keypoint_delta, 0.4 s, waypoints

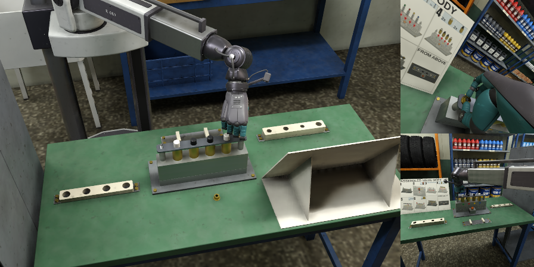R 109 864 931, 2 100 0, -10 0 -99, 0, tips 17 35 104, 21 60 104, 6 33 79, -8 29 72, -17 31 63. Base. Camera 1014, -1 68 74, 100 1 0

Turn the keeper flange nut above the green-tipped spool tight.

R504501503514501491478501503t501509495i501490494m500499494r500498494l500500494 B500500500
